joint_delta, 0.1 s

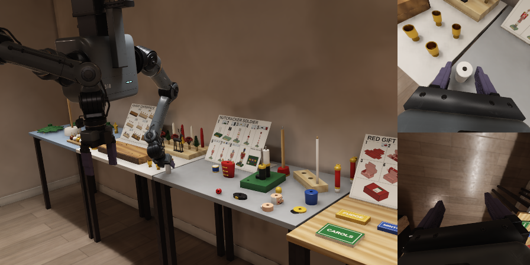R joints -27 110 14 125 -68 6 134, 349 -417 1160, 0 0 -100, 0 100 0, 94. L joints -21 58 -78 98 33 -87 -21, -53 485 830, -18 75 -64, 97 23 0, 55. Torso joints 611. Base. Camera 1231 -1268 1532, -50 83 -23, 86 50 -7

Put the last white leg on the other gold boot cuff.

L489483521472492517496500 B500500500
